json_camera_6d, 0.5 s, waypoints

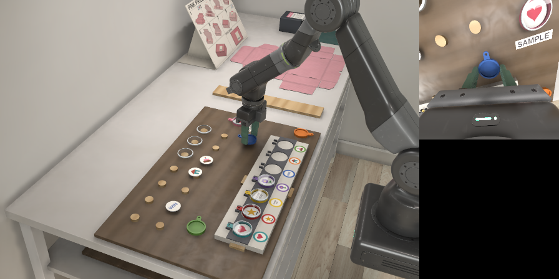R 131 -10 1513, -2 82 56, 59 -45 67, 49. Base. Camera 886, 2 -83 -56
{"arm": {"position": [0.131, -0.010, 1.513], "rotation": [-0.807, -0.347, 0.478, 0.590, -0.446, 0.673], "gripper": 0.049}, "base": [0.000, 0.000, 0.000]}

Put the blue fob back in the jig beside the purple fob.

{"arm": {"position": [0.160, 0.009, 1.434], "rotation": [-0.807, -0.342, 0.481, 0.590, -0.446, 0.673], "gripper": 0.044}, "base": [0.000, 0.000, 0.001]}
